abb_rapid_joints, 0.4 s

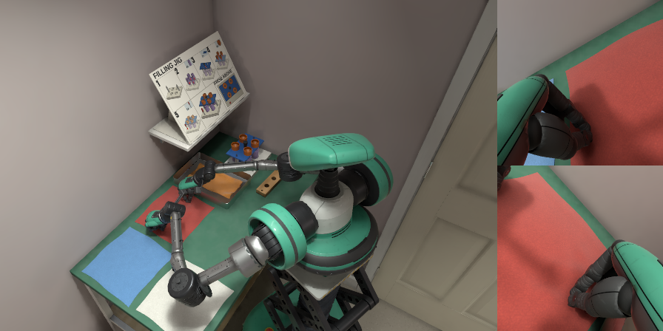R joints 80 -20 -89 28 70 -41 14, 597 217 16, -2 5 -100, 78 63 2, 0, tips 14 40 126, 17 50 125, 7 45 63, -10 42 56, -22 42 51. L joints 31 62 -34 102 30 -69 67, 537 385 15, 3 -3 -100, -84 -54 -1, 0, tips 14 -38 125, 17 -48 125, 6 -44 64, -9 -41 57, -21 -40 52. Torso joints 241. Base. Camera -395 659 1273, 56 -44 -70, -61 -79 1
T_ROB_R: MoveAbsJ [79.7,-20.0,-89.0,27.9,70.2,-40.8,14.0], vmax, fine, tool0;
T_ROB_R: g_MoveTo 0.0;
T_ROB_R: Set_thumb [14.3,40.4,125.8];
T_ROB_R: Set_index [16.8,50.0,125.1];
T_ROB_R: Set_middle [6.6,44.6,63.0];
T_ROB_R: Set_ring [-10.2,41.6,56.4];
T_ROB_R: Set_little [-21.7,41.5,51.1];
T_ROB_L: MoveAbsJ [31.2,61.6,-34.1,102.3,30.3,-69.3,66.8], vmax, fine, tool0;
T_ROB_L: g_MoveTo 0.0;
T_ROB_L: Set_thumb [14.4,-38.2,124.6];
T_ROB_L: Set_index [17.1,-48.4,124.7];
T_ROB_L: Set_middle [6.3,-43.7,63.8];
T_ROB_L: Set_ring [-9.4,-40.9,56.9];
T_ROB_L: Set_little [-21.2,-40.3,52.1];
Set_torso [240.7];
Set_base [0.0,0.0,0.0];

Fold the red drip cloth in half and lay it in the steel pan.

T_ROB_R: MoveAbsJ [80.0,-20.0,-88.8,28.0,70.2,-41.1,14.1], vmax, fine, tool0;
T_ROB_R: Set_thumb [15.7,55.5,121.0];
T_ROB_R: Set_index [19.0,37.2,119.9];
T_ROB_R: Set_middle [6.6,43.9,63.4];
T_ROB_R: Set_ring [-9.7,42.9,55.8];
T_ROB_R: Set_little [-21.3,41.3,51.3];
T_ROB_L: MoveAbsJ [31.4,61.7,-33.9,102.4,30.5,-69.5,66.6], vmax, fine, tool0;
T_ROB_L: Set_thumb [15.6,-49.4,121.1];
T_ROB_L: Set_index [18.1,-41.8,122.1];
T_ROB_L: Set_middle [6.2,-45.3,62.4];
T_ROB_L: Set_ring [-10.0,-43.5,55.5];
T_ROB_L: Set_little [-21.4,-41.6,50.8];
Set_base [0.0,0.1,0.0];
